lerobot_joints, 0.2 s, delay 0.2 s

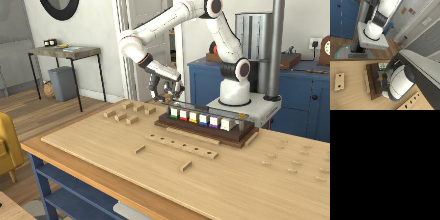R joints 16 24 86 -34 132 156, 499 -93 943, -1 0 -100, -76 65 0, 10, tips 22 43 154, 25 86 156, 9 63 90, -14 59 81, -32 58 73. Torso joints 407. Base. Camera 1372 618 1358, -71 -60 -37, -62 78 -7
{"j1.pos": 16.3, "j2.pos": 23.7, "j3.pos": 85.9, "j4.pos": -33.6, "j5.pos": 131.9, "j6.pos": 155.7, "grip.pos": 7, "thumb_x.pos": 21.8, "thumb_y.pos": 43.5, "thumb_z.pos": 154.1, "index_x.pos": 25.2, "index_y.pos": 86.2, "index_z.pos": 155.7, "middle_x.pos": 9.3, "middle_y.pos": 62.6, "middle_z.pos": 89.9, "ring_x.pos": -14.1, "ring_y.pos": 58.9, "ring_z.pos": 80.9, "little_x.pos": -31.6, "little_y.pos": 58.5, "little_z.pos": 73.2, "t1.pos": 406.9, "forward.pos": 0.0, "left.pos": 0.0, "turn_left.pos": 0.0}

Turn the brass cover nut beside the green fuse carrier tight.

{"j1.pos": 5.1, "j2.pos": 21.6, "j3.pos": 88.7, "j4.pos": -58.4, "j5.pos": 134.0, "j6.pos": 116.7, "grip.pos": 9, "thumb_x.pos": 22.2, "thumb_y.pos": 41.0, "thumb_z.pos": 154.1, "index_x.pos": 24.3, "index_y.pos": 89.7, "index_z.pos": 155.6, "middle_x.pos": 9.3, "middle_y.pos": 61.5, "middle_z.pos": 95.9, "ring_x.pos": -14.1, "ring_y.pos": 58.0, "ring_z.pos": 85.4, "little_x.pos": -30.1, "little_y.pos": 57.0, "little_z.pos": 76.2, "t1.pos": 407.0, "forward.pos": -0.1, "left.pos": 0.1, "turn_left.pos": 0.0}
